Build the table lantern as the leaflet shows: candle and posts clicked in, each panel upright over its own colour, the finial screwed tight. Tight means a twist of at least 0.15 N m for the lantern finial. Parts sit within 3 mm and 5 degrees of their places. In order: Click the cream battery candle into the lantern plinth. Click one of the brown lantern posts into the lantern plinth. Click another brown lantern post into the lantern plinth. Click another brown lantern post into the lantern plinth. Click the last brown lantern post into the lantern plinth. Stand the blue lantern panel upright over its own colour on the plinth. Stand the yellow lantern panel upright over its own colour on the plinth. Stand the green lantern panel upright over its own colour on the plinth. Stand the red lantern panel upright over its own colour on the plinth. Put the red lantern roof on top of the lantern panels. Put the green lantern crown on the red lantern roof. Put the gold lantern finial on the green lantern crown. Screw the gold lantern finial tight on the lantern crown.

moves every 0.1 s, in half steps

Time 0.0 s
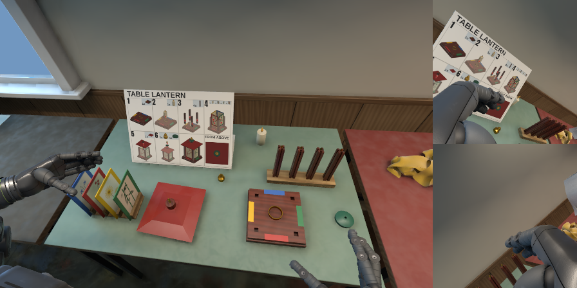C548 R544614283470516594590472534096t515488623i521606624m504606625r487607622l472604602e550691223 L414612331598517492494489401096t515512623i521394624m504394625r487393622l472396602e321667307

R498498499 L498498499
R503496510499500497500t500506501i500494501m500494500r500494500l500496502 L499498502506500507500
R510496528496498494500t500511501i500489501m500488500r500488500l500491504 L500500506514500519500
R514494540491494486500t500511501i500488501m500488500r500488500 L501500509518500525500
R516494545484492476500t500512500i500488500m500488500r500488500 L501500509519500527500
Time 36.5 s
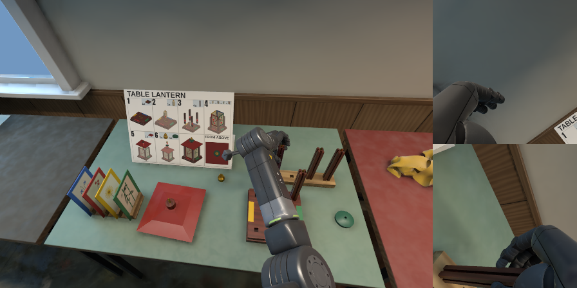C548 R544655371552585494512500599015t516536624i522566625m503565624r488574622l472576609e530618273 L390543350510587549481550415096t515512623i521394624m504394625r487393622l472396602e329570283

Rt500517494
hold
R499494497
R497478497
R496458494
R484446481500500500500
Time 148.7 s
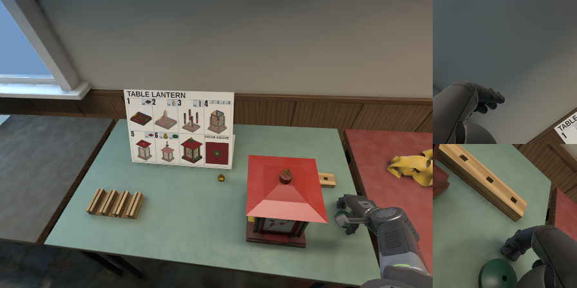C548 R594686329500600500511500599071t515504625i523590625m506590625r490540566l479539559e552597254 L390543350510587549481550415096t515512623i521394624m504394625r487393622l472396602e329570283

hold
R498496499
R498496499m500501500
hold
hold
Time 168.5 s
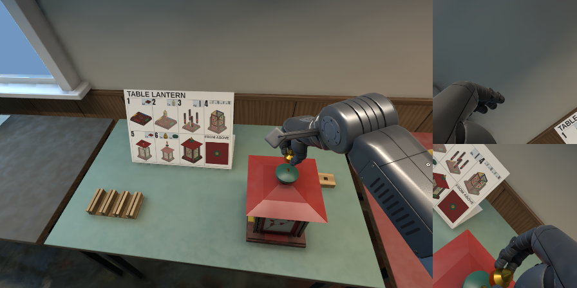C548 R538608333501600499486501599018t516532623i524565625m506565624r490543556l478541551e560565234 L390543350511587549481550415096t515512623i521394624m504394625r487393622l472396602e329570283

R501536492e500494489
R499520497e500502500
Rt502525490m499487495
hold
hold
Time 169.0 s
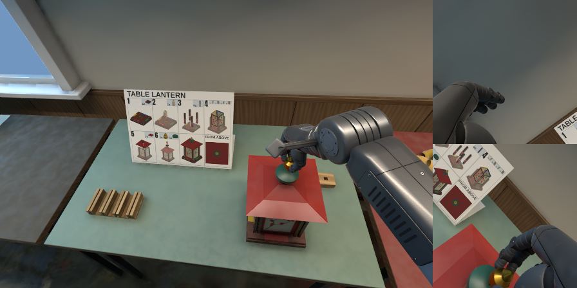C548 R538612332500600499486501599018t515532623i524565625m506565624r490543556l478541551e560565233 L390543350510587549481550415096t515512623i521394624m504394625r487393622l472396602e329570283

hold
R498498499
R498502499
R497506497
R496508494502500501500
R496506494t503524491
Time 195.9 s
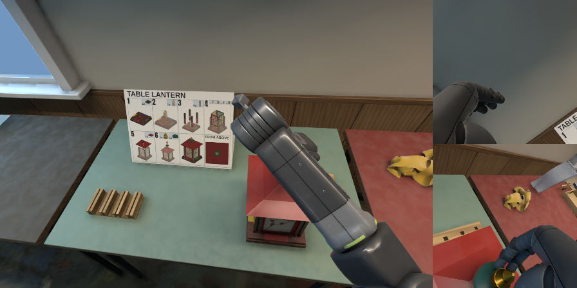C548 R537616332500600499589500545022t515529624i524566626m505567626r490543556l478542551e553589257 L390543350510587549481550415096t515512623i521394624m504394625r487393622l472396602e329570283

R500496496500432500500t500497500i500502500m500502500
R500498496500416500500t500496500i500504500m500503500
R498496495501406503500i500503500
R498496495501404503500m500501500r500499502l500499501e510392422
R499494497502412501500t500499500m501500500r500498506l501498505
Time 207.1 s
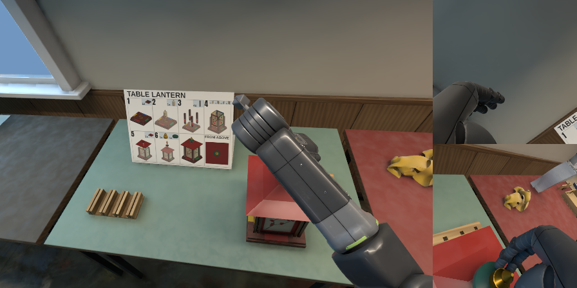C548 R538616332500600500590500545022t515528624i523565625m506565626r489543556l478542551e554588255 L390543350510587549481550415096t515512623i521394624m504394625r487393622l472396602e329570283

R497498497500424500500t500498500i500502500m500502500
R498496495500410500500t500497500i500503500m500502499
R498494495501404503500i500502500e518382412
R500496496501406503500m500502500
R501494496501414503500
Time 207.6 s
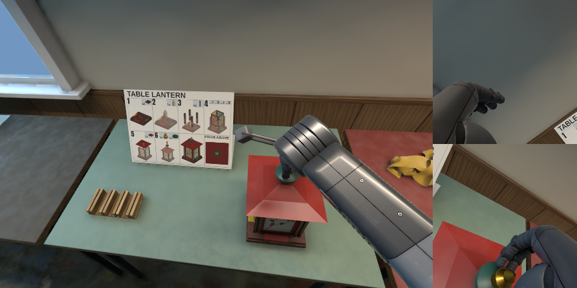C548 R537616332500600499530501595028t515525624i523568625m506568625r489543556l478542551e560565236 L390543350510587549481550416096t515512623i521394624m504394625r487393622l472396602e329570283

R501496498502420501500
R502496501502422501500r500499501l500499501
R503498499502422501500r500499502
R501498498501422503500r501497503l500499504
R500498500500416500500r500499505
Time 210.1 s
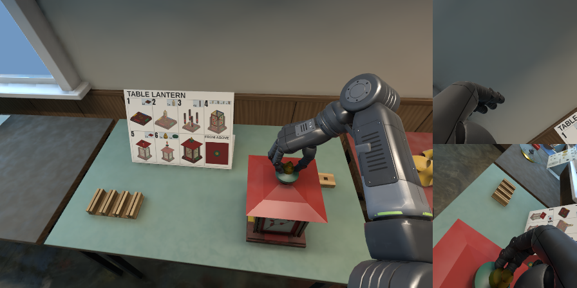C548 R538616332501600499403501523023t515528625i524565625m506565626r490541566l478539560e554585257 L390543350511587549481550415096t515512623i521394624m504394625r487393622l472396602e329570283

R497496497502602501500t503527490i498488496m500486494r500500497l501500497
R497496497502600501500t504532486i498484494m499482492e528404403
R497496497502598501500t504530487r500500497
R496496499502590501500r500500497l501501497
R494494498502582501500t503529488e498452467
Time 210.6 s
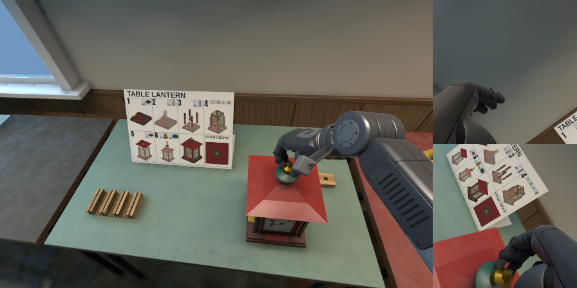C548 R538616332500600499457501590017t515531624i524564625m505564625r490540562l479539556e560564235 L390543350510587549481550415096t515512623i521394624m504394625r487393622l472396602e329570283

R494494498503578499500t503527490i497487496m501485494r500500497
R496496499503576499500t503525490i498488496m501486494r500501497l500500498
R496496500500574500500t502523492i498489497m500487495l500500498
R494496500500578500500t502520493i499491497m499488495r500501497l500500498
R496496500501586498500t502518494i498492498m500489496l500501498
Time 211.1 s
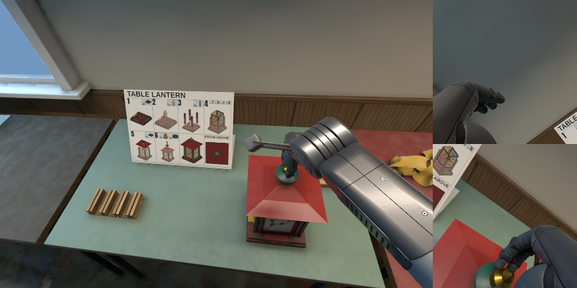C548 R538616332500600499527501596018t514531624i524564625m505564625r490541558l479540553e559562235 L390543350510587549481550415096t515512623i521394624m504394625r487393622l472396602e329570283

R497496501501594498500t502516495i498493498r500501498
R497496501501596498500
R497496501500594500500t502517495r499501499l500501499
R496496500500580500500t502518494r499501499
R496496499499560497500e468542565
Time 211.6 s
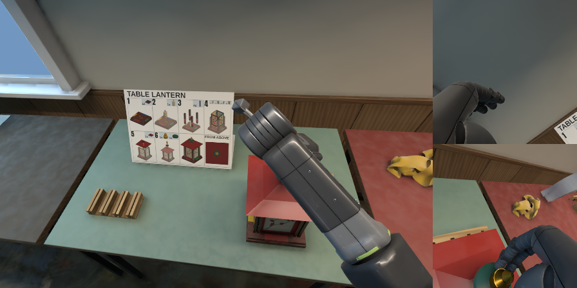C548 R538616332499600501589500545019t514530624i523564625m507564626r490542556l478542551e554590255 L390543350510587549481550415096t515512623i521394624m504394625r487393622l472396602e329570283

R497496497499532497500
R497496497498512499500t503520494i499492498m499489495
Rt503520493
Rt503515496i499494498m499491496
Rt502513496i499495498
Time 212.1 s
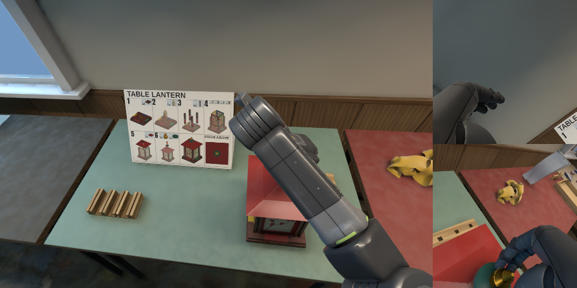C548 R538616332500600500595500532019t515530624i523564625m506564626r490543556l478542551e552591259 L390543350510587549481550415096t515512623i521394624m504394625r487393622l472396602e329570283

hold
Rt502514496i499494498e503492499
R496496499t502516495i499493498m500490496
R496494499t502517495
Ri499492498
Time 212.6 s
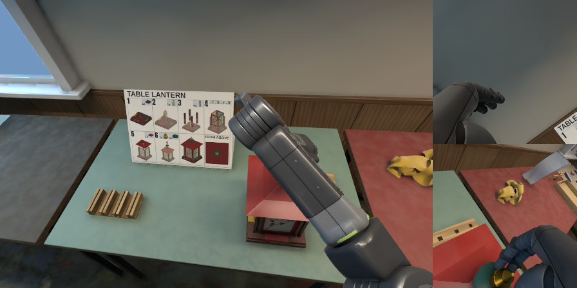C548 R538616332500600500595500532018t515530624i524564625m506564626r490543556l478542551e552591259 L390543350510587549481550415096t515512623i521394624m504394625r487393622l472396602e329570283

Rt502520494i499491498m500488495
Rt502522492i499490497m500487494
R496496499500498500500t501513496i499494498m500493497
R496494499500494500500t500501500i499500500m500499500
R496494499500482500500t500499500i500501500m500501500
R497496497500462500500t500498500i500502500m500501500
R497496497500440500500t500498500i500502500m500502500
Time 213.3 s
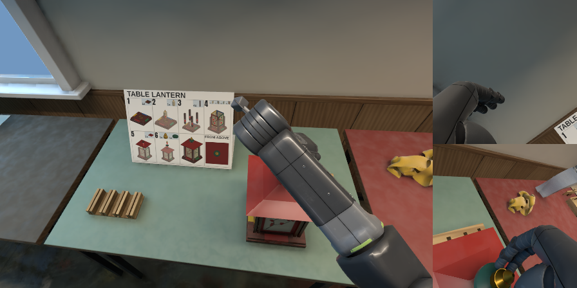C548 R537616332500600499586500551023t515528624i524566625m505566626r490543556l478542551e554588255 L390543350510587549481550415096t515512623i521394624m504394625r487393622l472396602e329570283

R500496496500422500500t500497500i500503500m500502500
R500496496502410501500m500502499
R498496495501404503500i500500499
R498496495501408503500t500498500i500500499m500502500r500499502l500499501e503408434
R501496498502414501500i500501500r500498506l501498505
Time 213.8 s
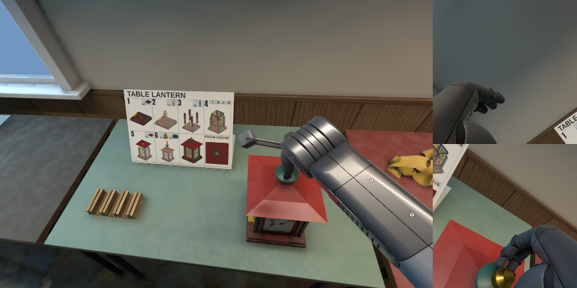C548 R537616332500600499520501598028t515525624i524568624m505569626r490542556l478541551e560563235 L390543350510587549481550415096t515512623i521394624m504394625r487393622l472396602e329570283

R503496499502420501500i500501501
R503498499499424502500m501500500
R503498499499424502500r500500504l500500502
R500498500502420501500r500500504l500500502
R500498500502414501500r500499503
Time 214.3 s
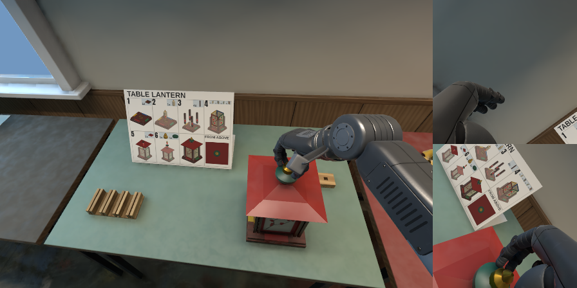C548 R538616332500600500449500586029t515525624i524569625m506569626r490540564l478540557e560565235 L390543350510587549481550415096t515512623i521394624m504394625r487393622l472396602e329570283

R498498499500410500500r500500502l500500502
R498496499500406500500i500501500
R498498499500402500500r500500501l500500502
R498500499500402500500
R498498499499410497500l501500501e455540602
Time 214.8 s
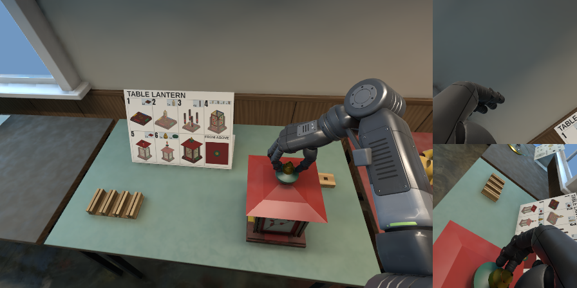C548 R538616333499600501401498516030t515525624i524570625m506569626r490540566l478540559e554585256 L390543350510587549481550415096t515512623i521394624m504394625r487393622l472396602e329570283

R497496497499430497500
R497496497499454497500
R500498496499478497500
hold
hold
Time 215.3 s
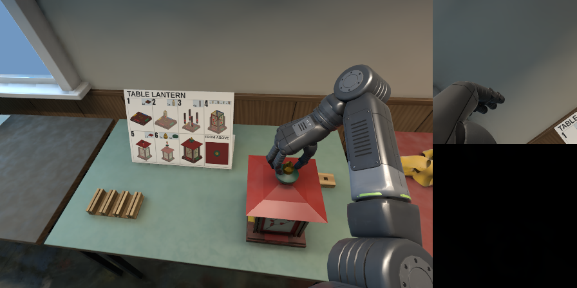C548 R538616332499600500401500487030t515525624i524570625m506569626r490540566l479540559e548587267 L390543350510587549481550415096t515512623i521394624m504394625r487393622l472396602e329570283

hold
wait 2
R499498497
hold
hold
R500498496500502500500t500501500i500498500m500497499
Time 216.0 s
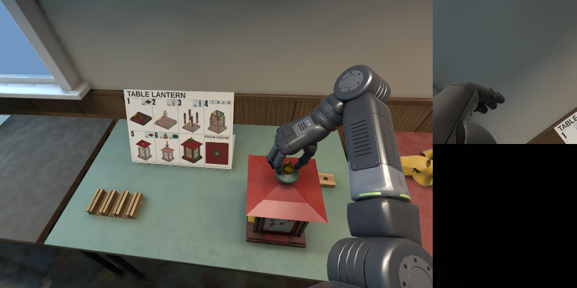C548 R538616333500600500401500488030t515525624i524570625m506569626r490540566l479540559e548587267 L390543350510587549481550415096t515512623i521394624m504394625r487393622l472396602e329570283

R500498496500506500500t500505500i500495500m500494500
R497496497500514500500
R497496497500526500500t500504500i500495500m500500499
R499498497501556498500i500498500m500498499
R500498496501584498500t502515496i499493498m500492497r500500498l500500499
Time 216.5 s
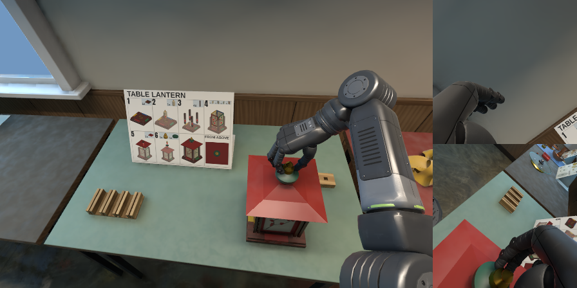C548 R538616332500600500401500511022t514528624i524565626m506566625r490540566l479540559e552586260 L390543350511587549481550415096t515512623i521394624m504394625r487393622l472396602e329570283

R498496495500600500500t504528489i498486495m499485494r500500497l500500497
R498496495502602501500t505532485i497483493m499483492
R497496497502598501500t504529487i498484494m499484493r500500497
R494494498502594501500t504528489r500500497l501501498
R494494498502588501500l501501498e500434452
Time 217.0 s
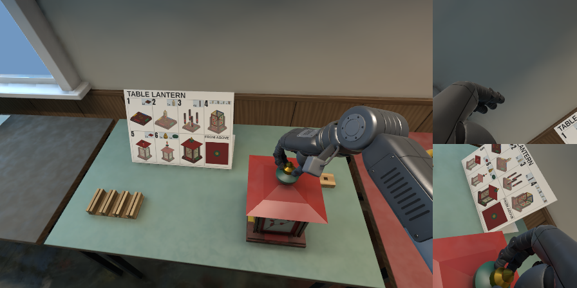C548 R539617332500600499447501585017t515531624i525564625m506564625r490540562l479540556e560566236 L390543350510587549481550415096t515512623i521394624m504394625r487393622l472396602e329570283

R494496498502582501500t503526490i497486496m500486495r500500497l501501498
R496496499503576499500t503524491i497488496m500487495l500500498
R494496498503574499500t503521493i497489497m500489496r500501497l500500498
R494496500500576500500t503518494i498490497m500490496l500500498
R496496500500580500500t503515496i498492498m500491497r500501498l500501498
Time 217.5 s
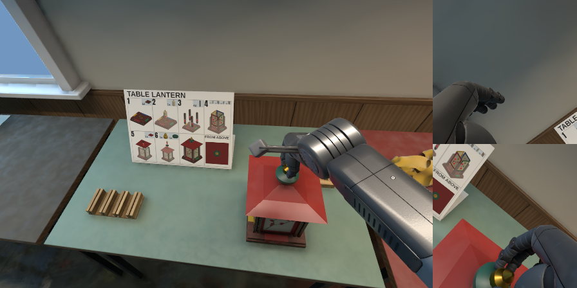C548 R538616332500600499517501599018t514531624i524564625m506564625r490541558l479541553e559559234 L390543350510587549481550415096t515512623i521394624m504394625r487393622l472396602e329570283

R496496500501586498500t503514496r500501498
R496498499501592498500i499493498m500492497e499622566
R498498499501598498500r500501499e479640591
R496496500501594498500r500502499l500500499
R495496502501576498500t502516495i498492497m499491497
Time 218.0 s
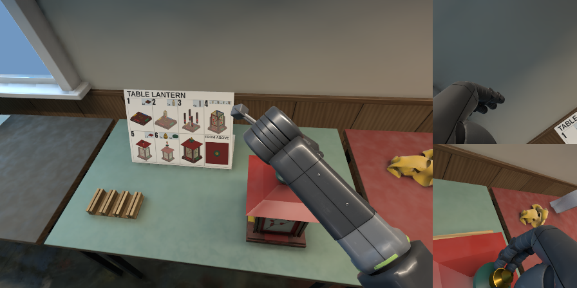C548 R538616332500600500584500554019t515530624i524564625m507564625r490542556l478542551e556586251 L390543350510587549481550415096t515512623i521394624m504394625r487393622l472396602e329570283

R496496500498552499500t503516495e470542559
R496496499498526499500t504517495
Rt504518494i498491497m500490496
Rt504520493i498490497m500489495
hold
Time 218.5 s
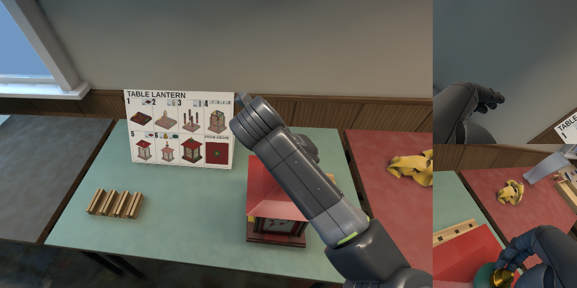C548 R538616332500600500595500532018t515530624i523564625m506564625r490543556l478542551e552591259 L390543350510587549481550415096t515512623i521394624m504394625r487393622l472396602e329570283

R496496499500498500500t502513496i499493498m500493497
R496496499500494500500t500503500i500498500m500498500
R496494499500484500500t500499500i500501500m500501500
R496496499500466500500t500498500i500501500m500502500
R497498497500446500500t500498500i500502500m500502500
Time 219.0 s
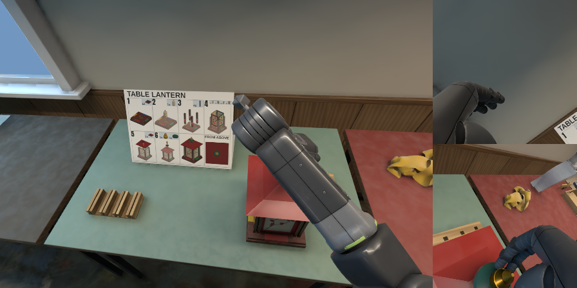C548 R538616332500600500590500544022t515528624i524565625m506566626r490543556l478542551e554589255 L390543350510587549481550415096t515512623i521394624m504394625r487393622l472396602e329570283

R500496496500426500500t500498500i500503500m500502500
R500496496500412500500t500497500i500503500m500503500
R498496495502404501500i500501500m500502500e517376414
R498496495501406503500i500501500m500502500r500498502l500499502
R501494496501414503500r500499504l500499503
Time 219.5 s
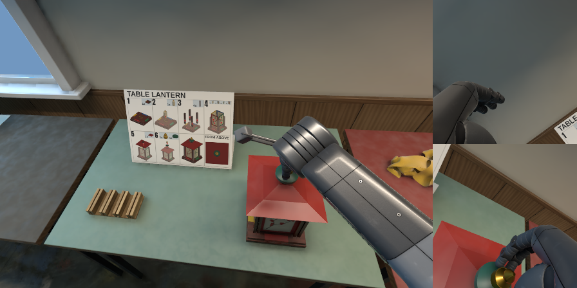C548 R537616332500600499531501595028t515525624i524568625m506569626r490543556l478541551e560564236 L390543350510587549481550416096t515512623i521394624m504394625r487393622l472396602e329569283

R503496499502420501500l501497504
R502496501502424501500r500498504l501499505
R502498501501426503500r500499505
R500498500499424502500r500499505l500500503
R499498497500416500500r500500504
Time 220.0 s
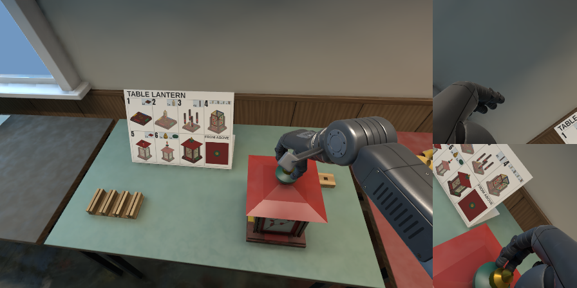C548 R538616332500600499461501592029t515525624i524569625m506570626r490540563l479539557e560564234 L390543350510587549481550415096t515512623i521394624m504394625r487393622l472396602e329570283

R498496499502410501500l500500502
R498496499502406501500
R498498499500404500500r500500501
R498500499499402497500
R498500499499406497500
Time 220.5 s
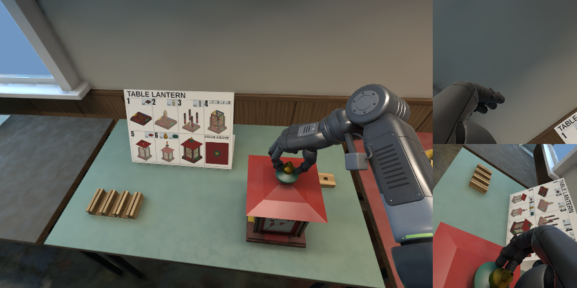C548 R539616332499600501405499530029t515525624i524569625m506570626r490540566l478539559e555583254 L390543350510587549481550415096t515512623i521394624m504394625r487393622l472396602e329570283

R496496499498424499500
R497496497498446499500
R500496496499470497500
hold
R500498496
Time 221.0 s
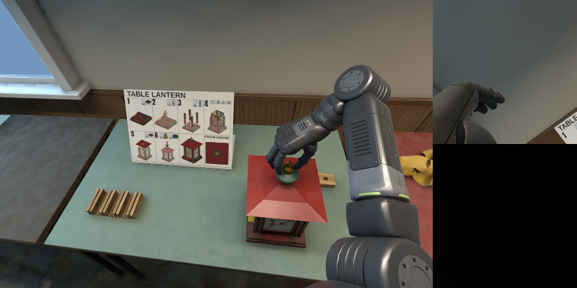C548 R538616333499600500401499487029t515525624i524569625m506570626r490540566l478539559e548587267 L390543350510587549481550415096t515512623i521394624m504394625r487393622l472396602e329569283

hold
Rt500502500i500497500m500496500
R499498497500502500500t500504500i500495500m500494500
R499498497500506500500t500504500i500495500
R499498497501514498500t500504500i500496500m500496499
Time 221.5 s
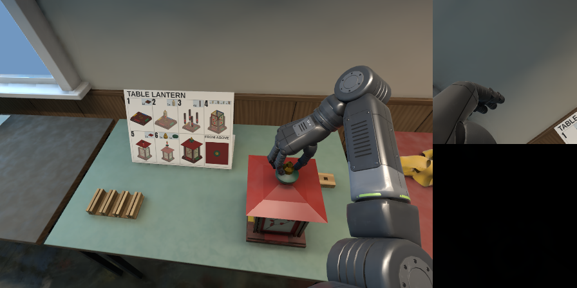C548 R538616332499600500401499489023t515528624i524566626m506566626r490540566l478539559e548587267 L390543350510587549481550415096t515512623i521394624m504394625r487393622l472396602e329570283

R500498496501526498500t500505499i500496499m500496498
R500498496500558500500t502518495i498490497m500490496r500500498l501500499
R500498496500592500500t504530488i497485494m499485493r500500497l501500497
R500496496500606500500i497485494m499485493
R498496495502608501500i498484495m499484494r500500497
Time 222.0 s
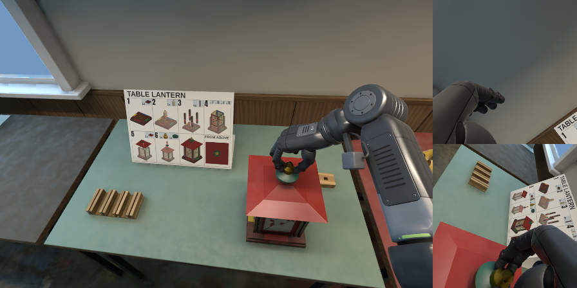C548 R539617332501600499413501549018t514531624i523564625m505564625r491540563l479539557e557580248 L390543350510587549481550415096t515512623i521394624m504394625r487393622l472396602e329569283

R494496498502602501500t504527489m500485494r500500497l500500498e518398412
R494496498502594501500t504526490l500500498
R494496498502586501500t504523492i497487496m501487495r499500497l500501498e499442454
R494496498503582499500t503520493i498490496m500490496r499500497l501501498
R494498498502576501500t503516495i498492497m500492497l500501498
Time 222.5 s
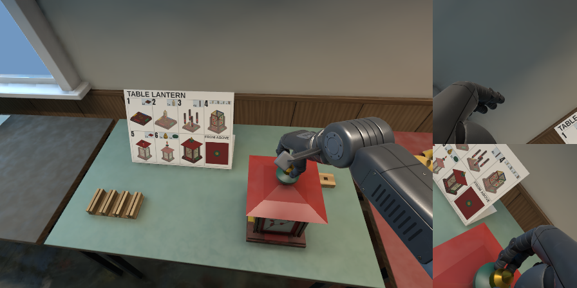C548 R538616332500600499480501598018t514530624i524563625m506563625r490540559l479540554e559560233 L390543350510587549481550415096t515512623i521394624m504394625r487393622l472396602e329570283

R496496499502568501500t503513496i499493498m500493497r500501497l500501498
R496496500500556500500t503511497i499494499m500494498l500501498
R496496500501538498500m500493498
R496496500503518499500t503514496i498492498m500492497r500501499
Rr500502499
